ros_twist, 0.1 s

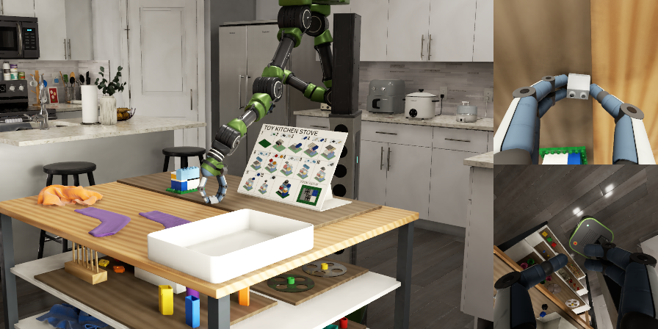R 346 -175 1121, 0 0 -100, -79 -62 0, 21, tips 0 -19 129, 12 18 131, -12 18 131. L 240 803 899, -1 -3 -100, 62 79 -2, 30, tips 0 28 146, 12 -20 147, -12 -20 147. Base. Camera -563 2811 1410, 31 -93 -18, -95 -32 0

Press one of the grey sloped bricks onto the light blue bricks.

right_twist: {linear: {x: 0.000, y: 0.000, z: 0.000}, angular: {x: 0.00, y: 0.00, z: 0.00}}
right_gripper: {position: 0.021}
right_thumb: {thumb_x: 0.000, thumb_y: 0.000, thumb_z: 0.000}
right_index: {index_x: 0.000, index_y: 0.000, index_z: 0.000}
right_middle: {middle_x: 0.000, middle_y: 0.000, middle_z: 0.000}
left_twist: {linear: {x: 0.000, y: 0.000, z: 0.000}, angular: {x: 0.00, y: 0.00, z: 0.00}}
left_gripper: {position: 0.015}
left_thumb: {thumb_x: 0.000, thumb_y: -0.043, thumb_z: -0.021}
left_index: {index_x: 0.000, index_y: 0.011, index_z: -0.009}
left_middle: {middle_x: 0.000, middle_y: 0.007, middle_z: -0.009}
cmd_vel: {linear: {x: 0.000, y: 0.000}, angular: {z: 0.00}}
